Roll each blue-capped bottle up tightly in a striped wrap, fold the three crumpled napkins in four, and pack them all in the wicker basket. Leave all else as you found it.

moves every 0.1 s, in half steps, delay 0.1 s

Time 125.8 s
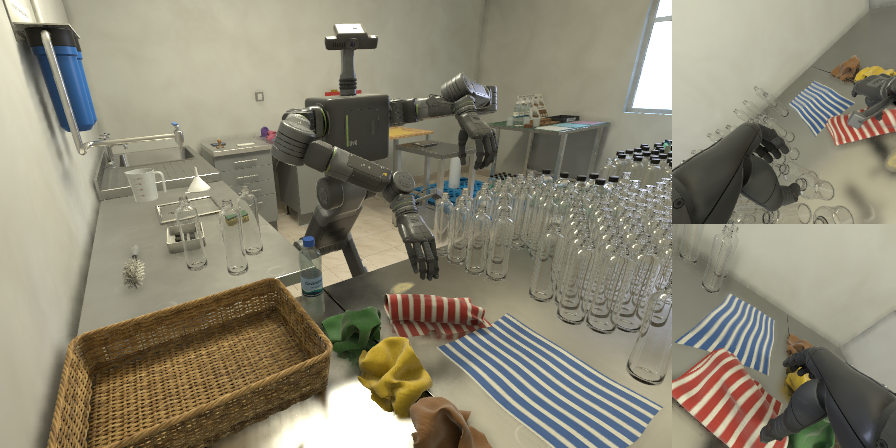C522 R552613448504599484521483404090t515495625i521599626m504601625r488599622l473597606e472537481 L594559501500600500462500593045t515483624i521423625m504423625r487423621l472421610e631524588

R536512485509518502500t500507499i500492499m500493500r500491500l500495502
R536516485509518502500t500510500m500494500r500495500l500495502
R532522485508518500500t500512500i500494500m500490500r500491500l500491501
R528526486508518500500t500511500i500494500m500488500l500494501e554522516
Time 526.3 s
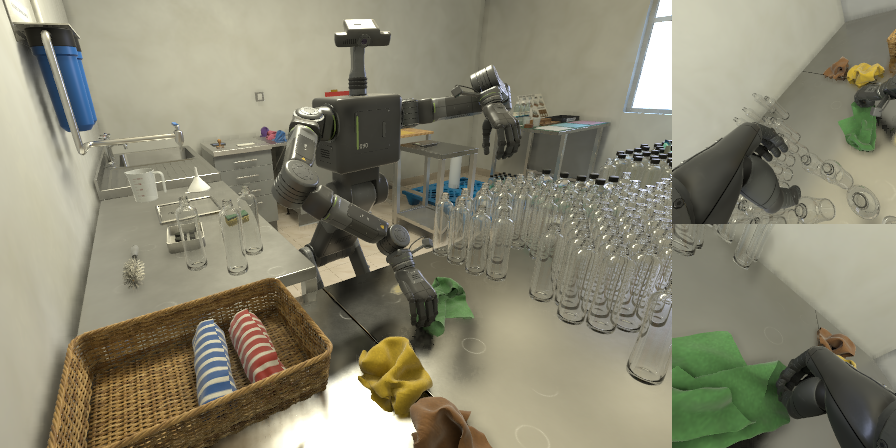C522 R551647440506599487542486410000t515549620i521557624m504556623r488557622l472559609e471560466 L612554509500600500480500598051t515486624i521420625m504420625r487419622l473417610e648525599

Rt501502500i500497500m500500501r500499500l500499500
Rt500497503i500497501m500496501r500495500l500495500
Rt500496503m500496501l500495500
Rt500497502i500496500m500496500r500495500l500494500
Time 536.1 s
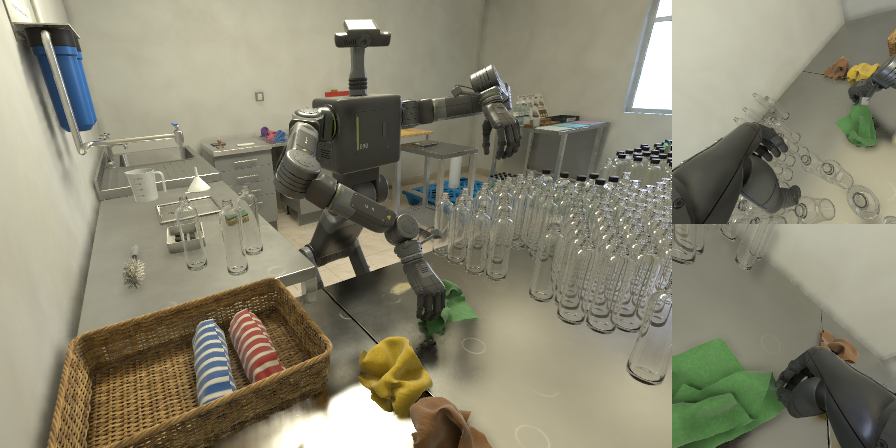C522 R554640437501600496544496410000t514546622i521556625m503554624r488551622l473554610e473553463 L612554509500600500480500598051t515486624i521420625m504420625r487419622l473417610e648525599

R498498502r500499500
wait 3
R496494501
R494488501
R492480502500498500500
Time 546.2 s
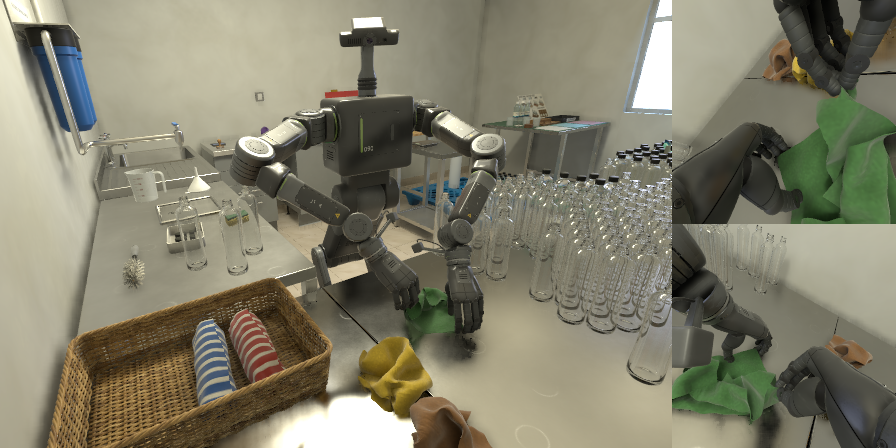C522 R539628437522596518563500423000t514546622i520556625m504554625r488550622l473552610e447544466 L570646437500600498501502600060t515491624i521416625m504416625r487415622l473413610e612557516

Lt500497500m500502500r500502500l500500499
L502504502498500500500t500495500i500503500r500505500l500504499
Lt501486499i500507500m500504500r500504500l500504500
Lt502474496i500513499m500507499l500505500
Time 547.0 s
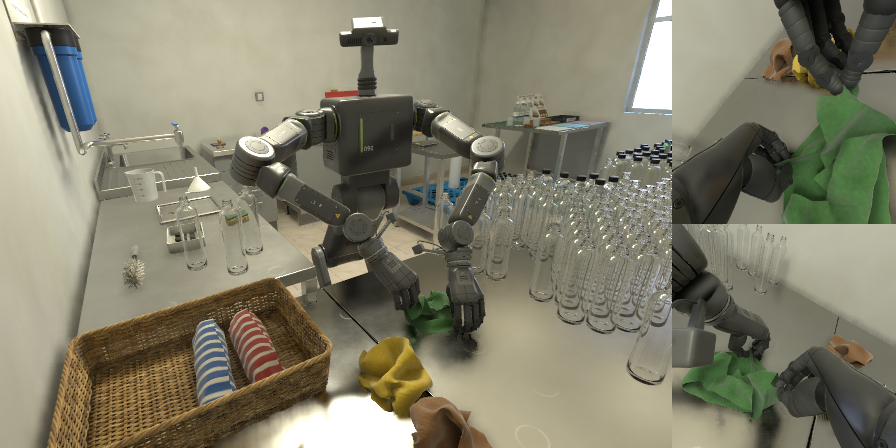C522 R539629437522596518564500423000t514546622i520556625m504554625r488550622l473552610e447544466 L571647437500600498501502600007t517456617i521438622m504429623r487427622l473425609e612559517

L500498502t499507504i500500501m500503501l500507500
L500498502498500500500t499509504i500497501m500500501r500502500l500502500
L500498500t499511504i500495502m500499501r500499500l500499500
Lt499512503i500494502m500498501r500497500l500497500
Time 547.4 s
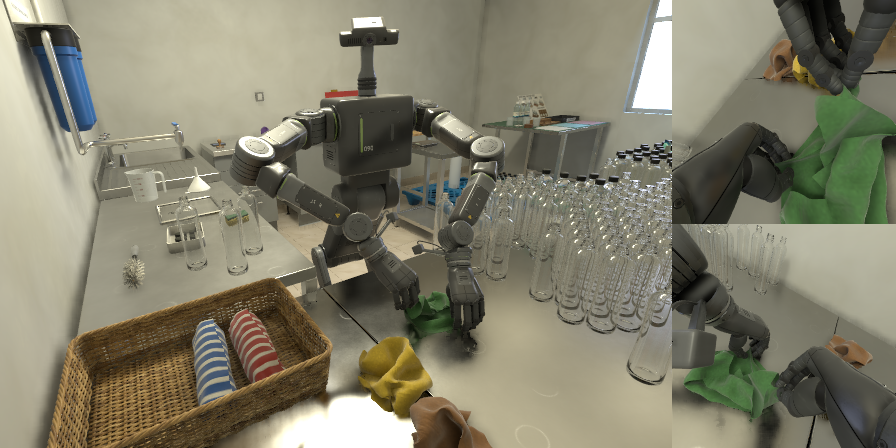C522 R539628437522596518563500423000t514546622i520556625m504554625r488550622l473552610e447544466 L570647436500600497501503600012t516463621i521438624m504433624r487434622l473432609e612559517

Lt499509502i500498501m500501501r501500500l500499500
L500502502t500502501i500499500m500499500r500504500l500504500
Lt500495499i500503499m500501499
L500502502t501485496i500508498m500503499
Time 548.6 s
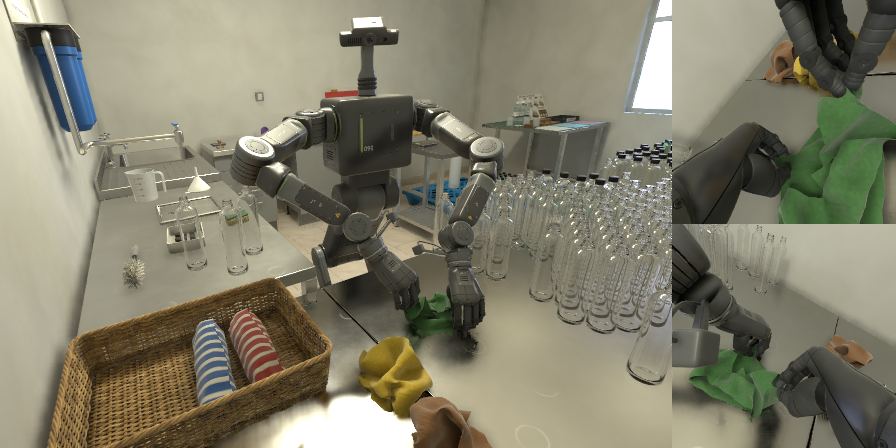C522 R539628437522596518563500423000t514546622i520556625m504554625r488550622l473552610e447544466 L570647435500600496501504600000t516453619i521440624m505440623r487440622l472438609e611559517

Lt502484492i500514495m500504498r500502500l500502500
hold
Lt502484492m500505499
hold
Lt502484492r500501500l500501500
Lt502483492i498515495
Lm500505498
Lr500501500l500501500
Lt503482491i498516494r500502500
L502500502m500506498l500501500
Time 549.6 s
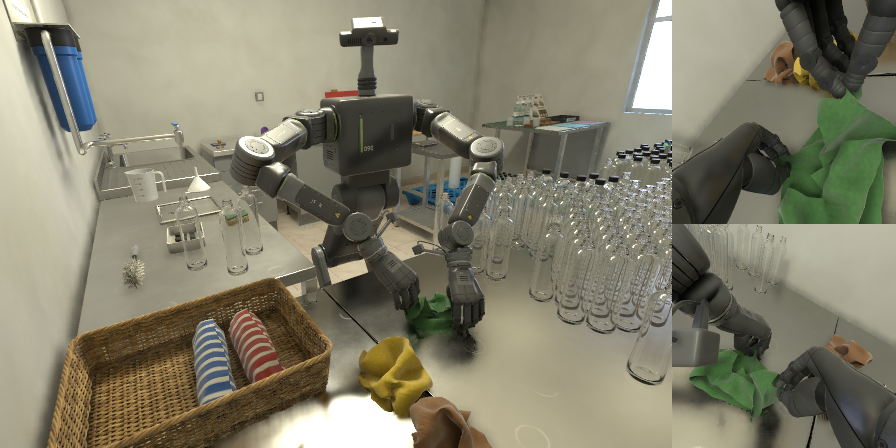C522 R539628437522596518563500423000t514546622i520556625m504554625r488550622l473552610e447544466 L570647435500600496501504600000t516452620i521440625m504442624r487444622l472442609e611559517

L505492503500500502500i499517494
R500496502 L507484507499500504500
R500492502 L510470508500500508500l500501500
R501488504 L509460513500500510500t503481490r500501500
R501486504 L513452514502500510500i498517493
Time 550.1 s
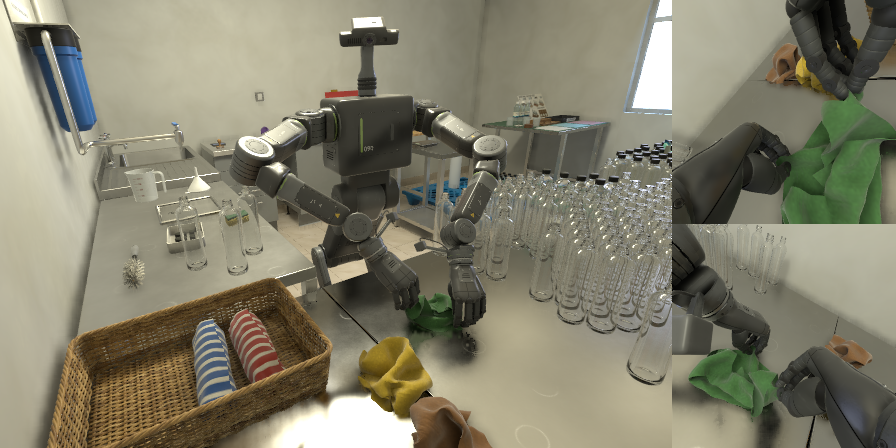C522 R539628436522596518563500423000t514546622i520556625m504554625r488550622l473552610e447544466 L571644436497600496501504600000t516452620i522440626m504443624r487445622l472443609e614558518

R501484504 L514452518502498510500e535462509
R503482504 L516450517502498510500
R505480503498500502500 L516452519504496509500m501505498
R505476505e504480497 L518452521504496509500i500518493
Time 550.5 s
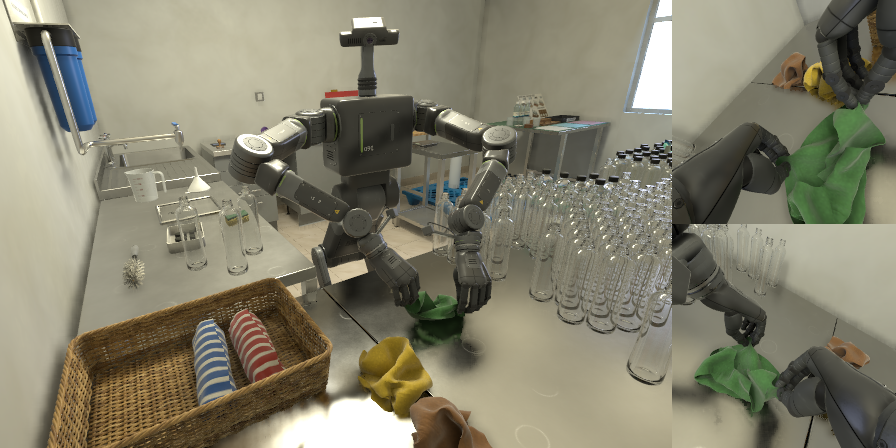C522 R539625437522596518563500423000t514546622i520556625m504554625r488550622l473552610e446542466 L573635439490599497500503600000t515452620i520440625m504443624r487446622l472444609e622551520

R505474505 L517452521504496507500
R505472505 L517452521504494507500
R505472505 L515452522503494505500l500501500
R507468505498500502500 L510452520501496504500
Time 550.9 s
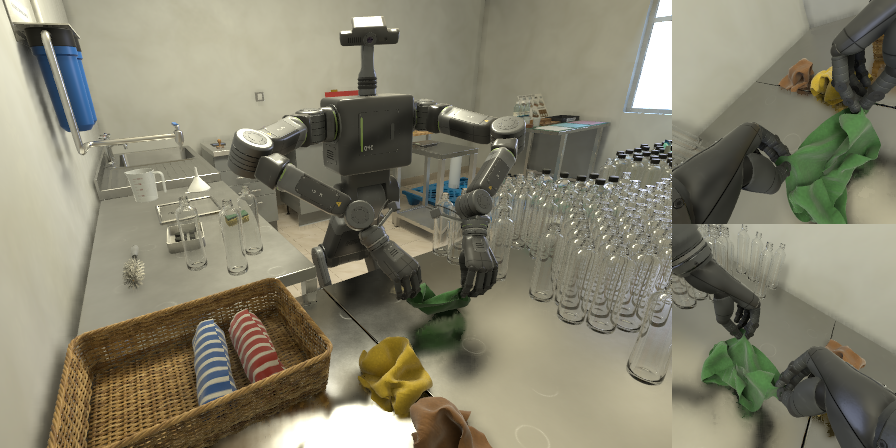C522 R540621437521596517563500423000t514546622i520556625m504554625r488550622l473552610e446539465 L576626442485599499496501600000t516452620i522440626m504443624r487446622l472444609e628545524

R505464503 L506448517500496502500
R505464505 L503448516500496502500
R503462504 L505446513500496502500e514464509
R503460505498500502500 L503448514e512462508
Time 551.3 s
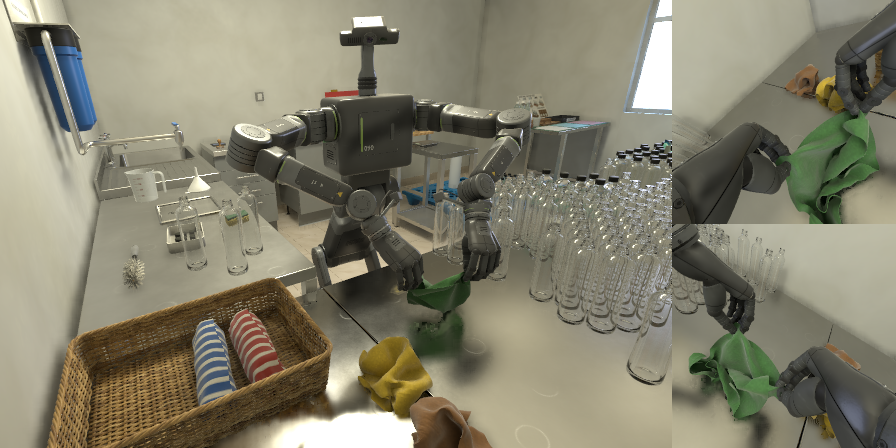C522 R541615437520597516563500423000t514546622i520556625m504554625r488550622l473552610e446536466 L578616445483599499493500600000t516452620i522440626m504443624r487446622l472445609e633539527

R503456505 L502448512500498502500
R503454505e498472500 L501448514500496502500
R503454505498502500500 L500446512
R504452507498502502500 L500446512500496500500
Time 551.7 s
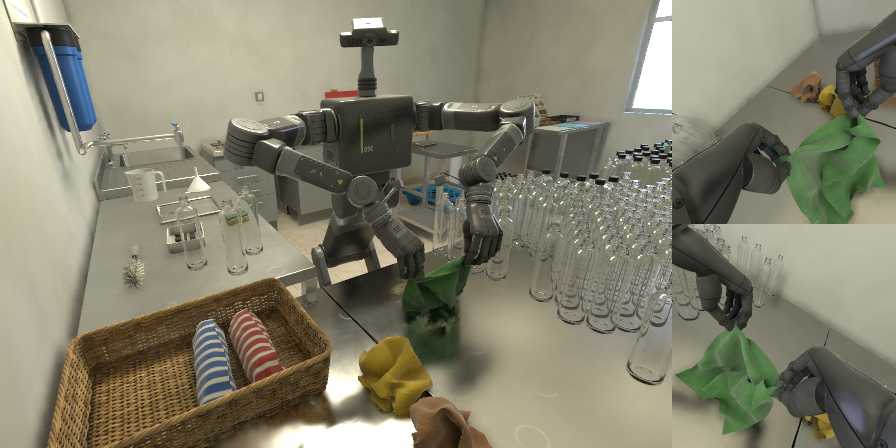C522 R541607438519597516563500423000t514546622i520556625m504554625r488550622l473552610e444531466 L578606448482598498491500600000t516452620i522440626m504443624r487446622l472445609e635533529

R502450508498502502500 L500448512
R502446508 L500448512500498500500
R501446506498502502500 L500448510500498500500
R501446506 L500448510e504468509
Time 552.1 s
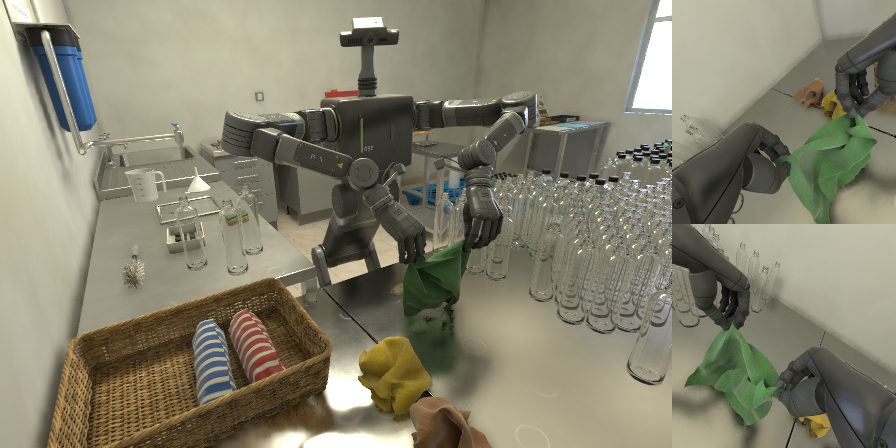C522 R541597439518597514562500422000t514546622i520556625m504554625r488550622l473552610e443527467 L578596450482598498489500599000t516452620i522440626m504443624r487446622l472445609e637527531

R501448506 L500452510500498502500e502468508
R501452506498502502500 L502456508
R501456506 L499460506
R501466506e501478504 L499470506
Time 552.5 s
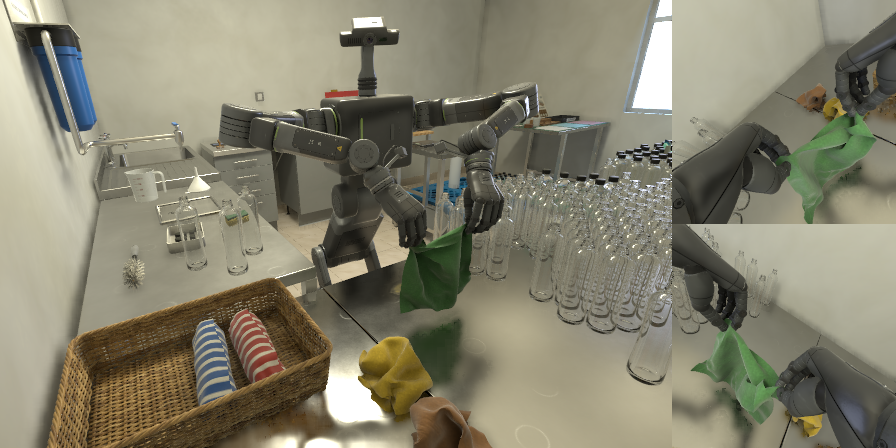C522 R541587439517598513561500421000t514546622i520556625m504554625r488550622l473552610e442522468 L578586451481598498487500599000t516452620i522440626m504443624r487446622l472445609e638521533

R501474506 L499478504
R503484504 L501488504
hold
hold
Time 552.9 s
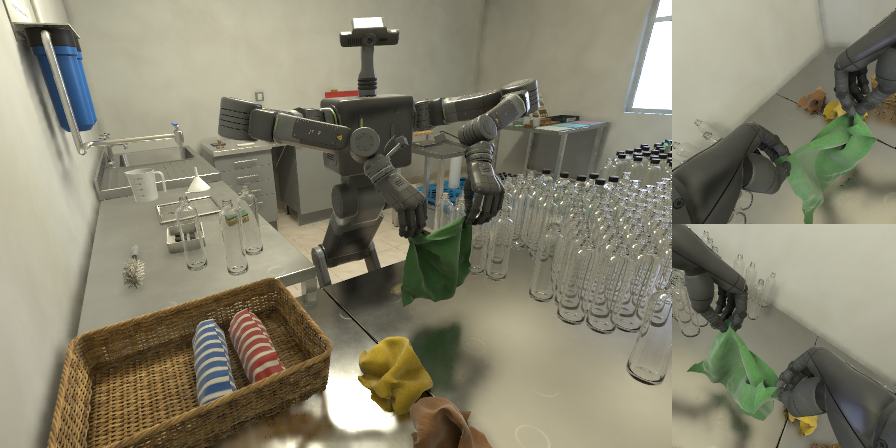C522 R541582440517598513561500421000t514546622i520556625m504554625r488550622l473552610e442519469 L578582451481598498488500599000t516452620i522440626m504443624r487446622l472445609e638519534

hold
hold
hold
hold
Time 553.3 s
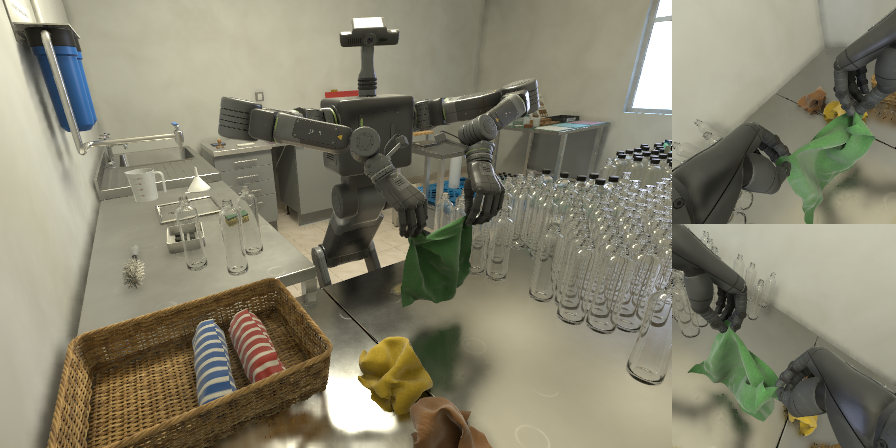C522 R542582440517598513561500421000t514546622i520556625m504554625r488550622l473552610e442519469 L578582451481598498488500599000t516452620i522440626m504443624r487446622l472445609e638519534

hold
hold
hold
hold
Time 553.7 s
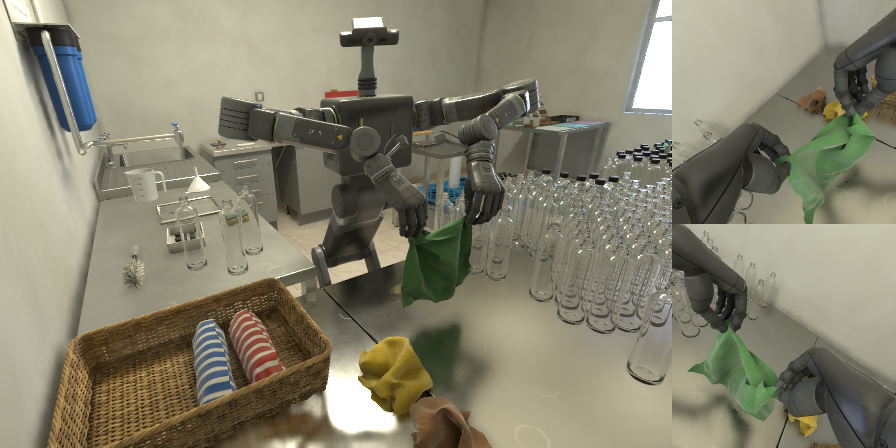C522 R542582440517598513561500421000t514546622i520556625m504554625r488550622l473552610e442519469 L578582451481598498488500599000t516452620i522440626m504443624r487446622l472445609e638519534

hold
hold
hold
hold
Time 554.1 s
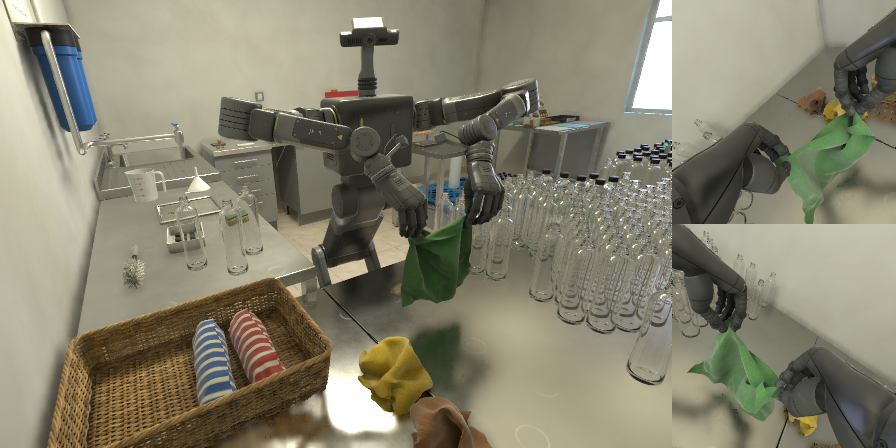C522 R542582440517598513561500421000t514546622i520556625m504554625r488550622l473552610e442519469 L578582451481598498488500599000t516452620i522440626m504443624r487446622l472445609e638519534

hold
R503498504502502498500 L498490502500498498500
R505498505503504495500 L496482503
R507500507506506491500 L493472504501496496500
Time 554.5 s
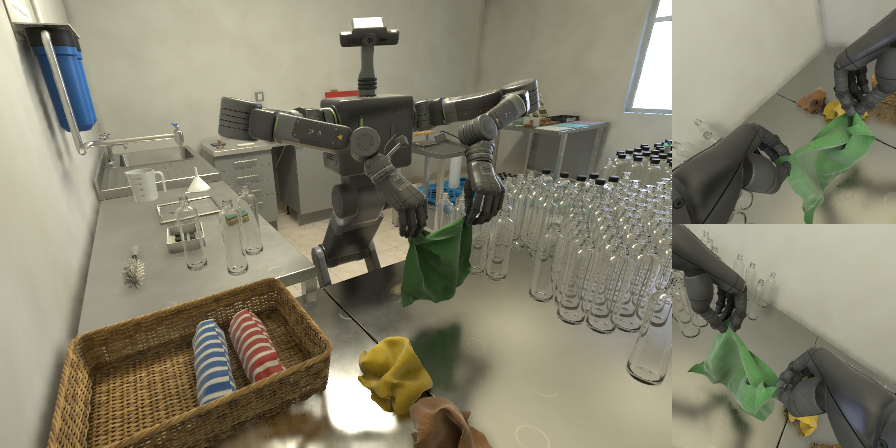C522 R542582440517598513561500421000t514546622i520556625m504554625r488550622l473552610e442519469 L578582451481598498487500599000t516452620i522440626m504443624r487446622l472445609e638519534

R510500508508508488500 L493468506501496494500
R512500510511510485500 L491460506500496492500
R515500511511510485500 L491456506500496492500
R516500511513510483500 L491454504502496491500
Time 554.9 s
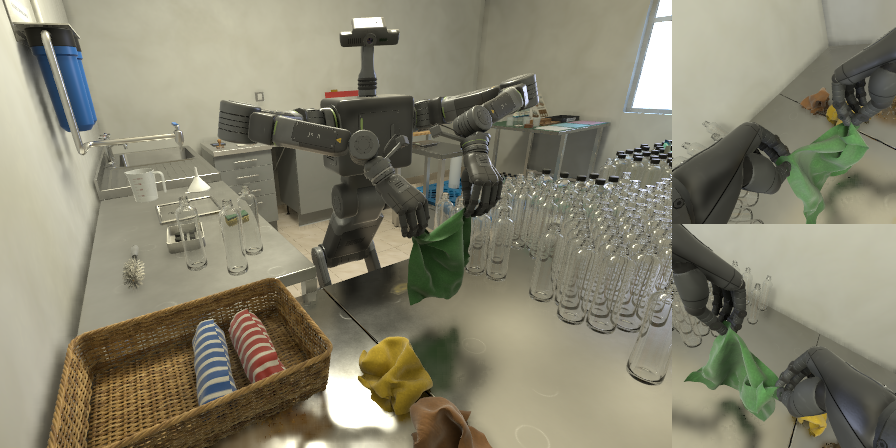C522 R544582441525595518556500417000t514546622i520556625m504554625r488550622l473552610e441521469 L576576452485599498485500599000t516452620i522440626m504443624r487446622l472445609e636515533

R516502511513512483500 L491456504502496491500e478462494
R514502509513512483500 L491456506502496491500
R514500509511510484500 L489454506500496492500
R515500511511510484500 L489456506500494492500
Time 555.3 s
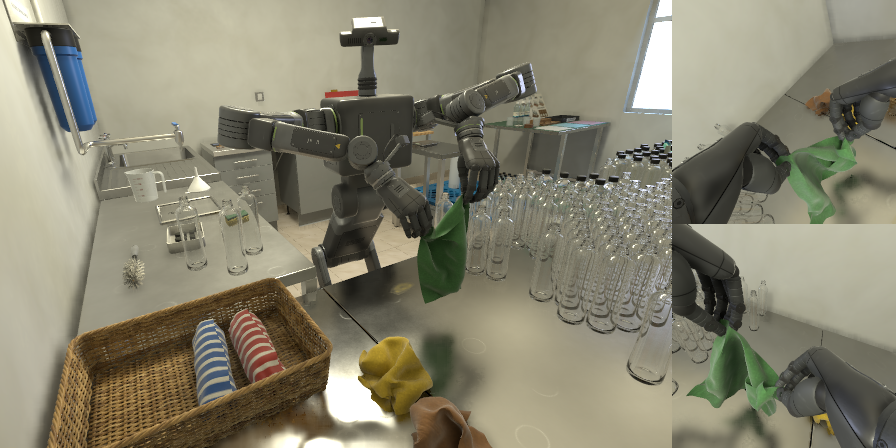C522 R547583443538590523550502413000t514546622i520556625m504554625r488550622l473552610e441524468 L575567452491600499482500598000t516452620i522440626m504443624r487446622l472445609e632507532

R516502511511512484500 L491456504502494491500
R515502511511510485500 L491458504502496491500
R512500510511508485500 L493462504501496494500
R510500508508508490500 L493470506501498494500
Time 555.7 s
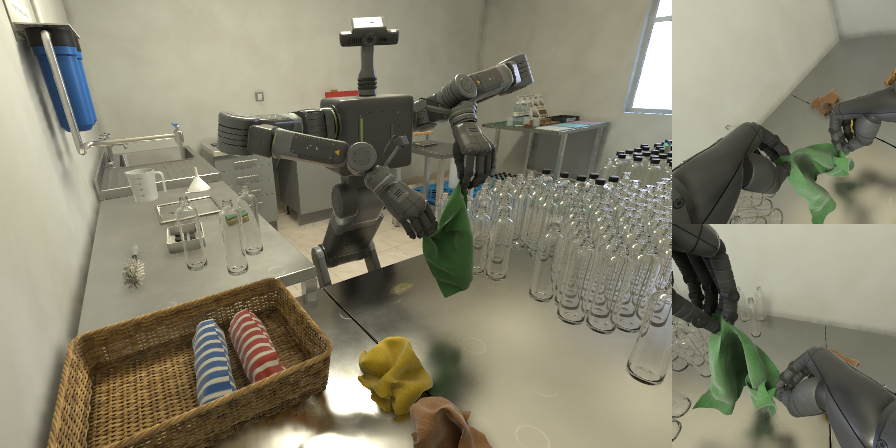C522 R551583445549583527544504410000t514546622i520556625m504554625r488550622l473552610e440528468 L573559453497600500478500598000t516452620i522440626m504443624r487446622l472445609e628502531

R507502507507506493500 L497476505501498496500
R503502504t503512494i500490496m501498498r500504500l499505500
R496506499t502501499i500495498m501500499r500505500l500505500
R492508500t501485502i501506500m500508500r500509500l500512500 L501498504
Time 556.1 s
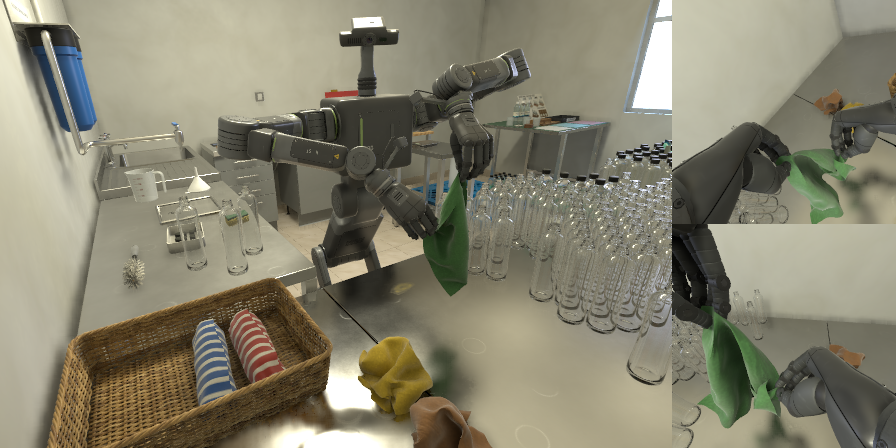C522 R552584445555579529541506409000t514546622i520556625m504555625r488551622l473553610e440530468 L572554453500600500477500597000t516452620i522440626m504443624r487446622l472445609e625499530

R490510500t501489503i500502500m500503501r500506500l500505500
R490508500t501485502i500508500m500508501r500508500l500508500
R489508498t500494501i500504500m500503500r500504500l500503500
R491508498t500492500i500508500m500508500r500508500l500507500
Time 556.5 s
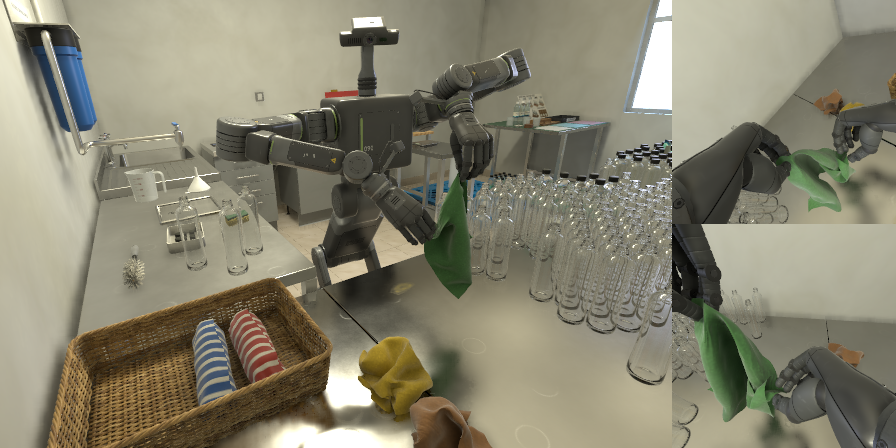C522 R550586445555579529541506409012t515533624i521560625m504560625r488560622l473562610e438531469 L572554453500600500477500597000t516452620i522440626m504443624r487446622l472445609e625499530

R491510498t500499500i500502500m500502500r500503500l500503500
R492510500t500494500i500506500m500506500r500507500l500507500
R490510500t500498500i500502500m500502500r500503500l500503500
R490510500t500493500i500507500m500507500r500507500l500507500
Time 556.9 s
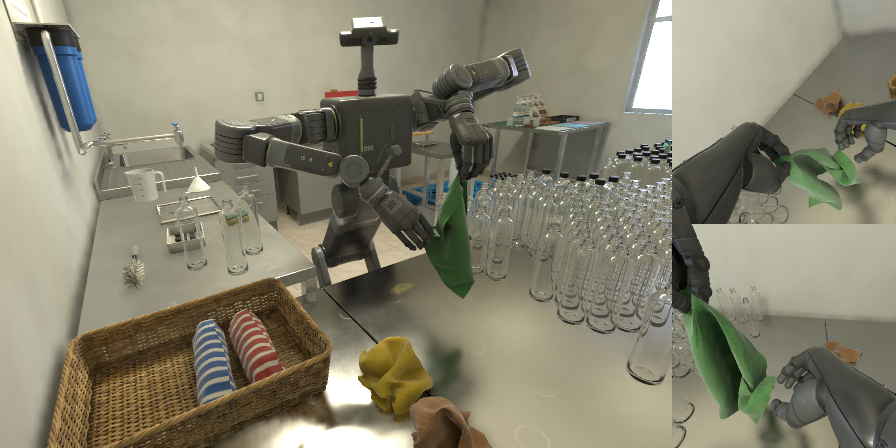C522 R548588444555579529541506409024t515527624i521566625m504566625r487567622l473569610e437532470 L572554453500600500477500597000t516452620i522440626m504443624r487446622l472445609e625499531

R489508498t500498500i500502500m500502500r500502500l500502500e493498504
R489508498t500493500i500507500m500506500r500506500l500506500e495498503
R491508498t500498500i500502500m500502500r500502500l500502499e493498504
R491510498t500493500i500507500m500507500r500507500l500507499
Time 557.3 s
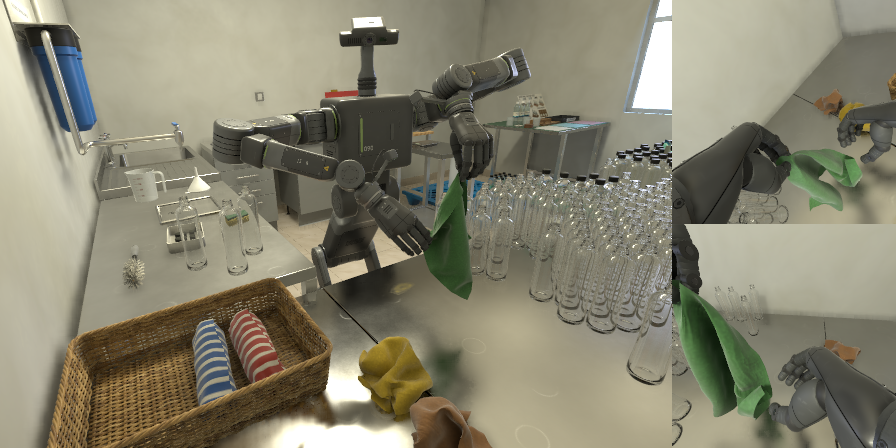C522 R546590443555579529541506409035t515522624i521572625m504572625r487573622l473575610e435532471 L572554453500600500477500597000t516452620i522440626m504443624r487446622l472445609e626499531

R491510498t500498500i500502500m500502500r500502500l500502500
R491508498t500493500i500506500m500506500r500506500l499506500
R490508500t500498500i500501500m500501500r500502500l500501500
R490508500t500493500i500506500m500506500r500507500l500506500
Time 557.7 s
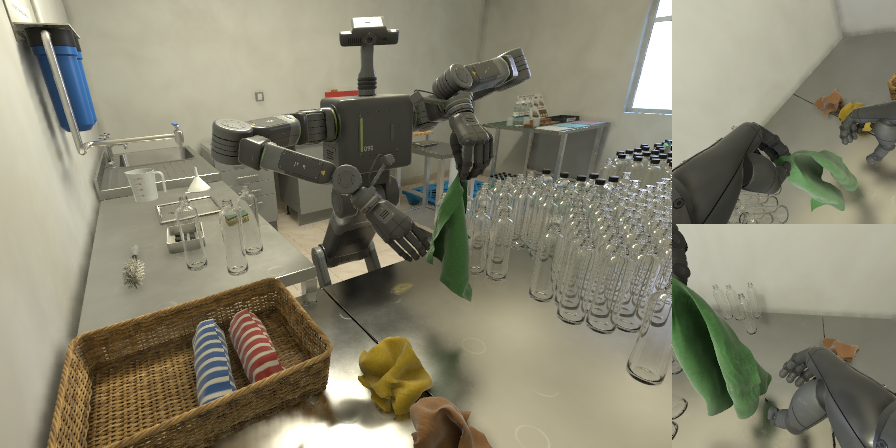C522 R544593442555579529541506409046t515517624i521577625m504578625r487578622l473580609e434532471 L572554453500600500477500597000t516452620i522440626m504443624r487446622l472445609e626499531

R492508500t500493500i500507500m500506500r500506500
R496504499i500506500m500506500
Rl500502500
Rr500501500l500502500
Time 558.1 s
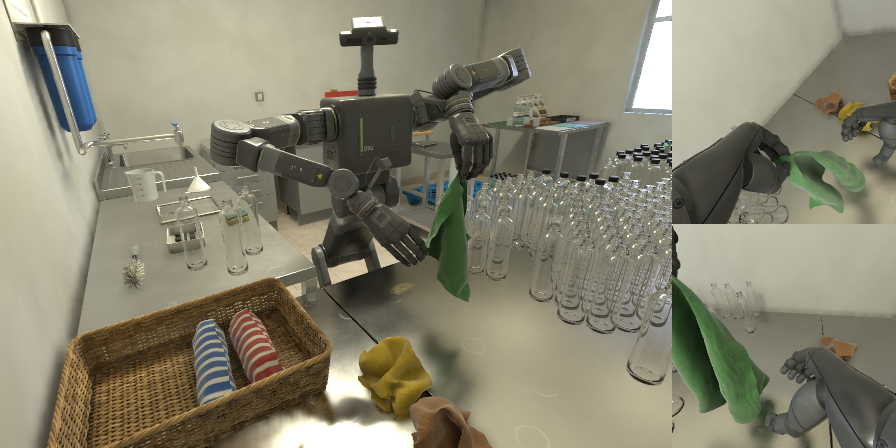C522 R542594441555579529541506409061t515509624i521585625m504584625r487585622l473586609e433533472 L572554453500600500477500597000t516452620i522440626m504443624r487446622l472445609e626499531

R501498504
hold
hold
hold
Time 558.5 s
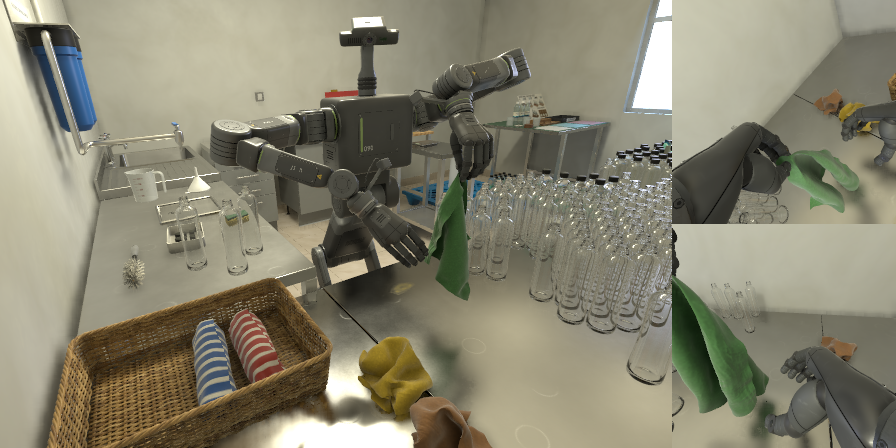C522 R542595441555579529541506409063t515508624i521585625m504585625r487586622l473588609e433533472 L572554453500600500477500597000t516452620i522440626m504443624r487446622l472445609e626499531

hold
hold
hold
hold
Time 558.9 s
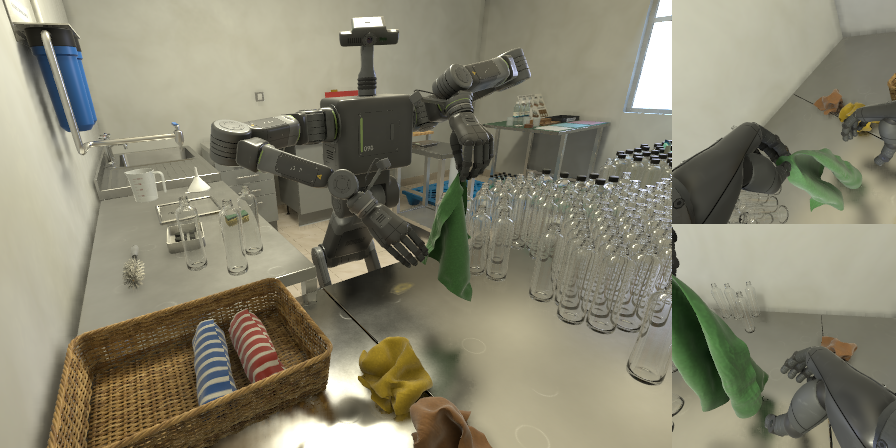C522 R542595441555579529541506409063t515508624i521585625m504585625r487586622l473588609e433533472 L572554453500600500477500597000t516452620i522440626m504443624r487446622l472445609e626499531

hold
hold
hold
hold
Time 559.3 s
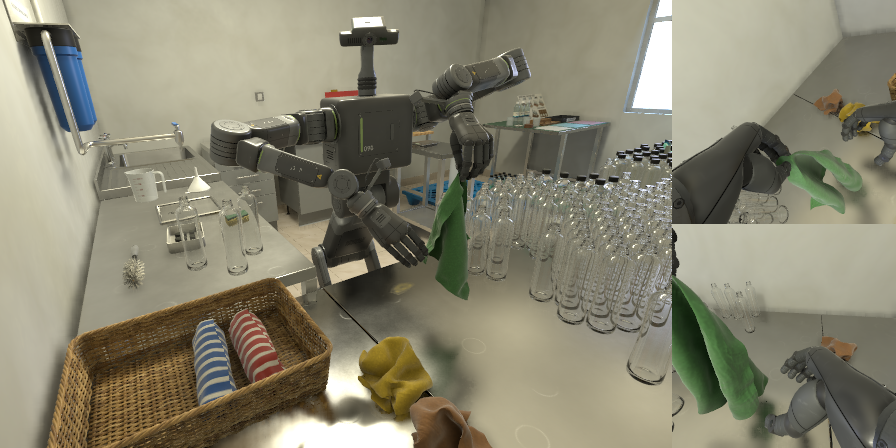C522 R542595441555579529541506409063t515508624i521585625m504585625r487586622l473588609e433533472 L572554453500600500477500597000t516452620i522440626m504443624r487446622l472445609e626499531

hold
L500498502500504500500
L502496502500510500500
L502496502498518500500
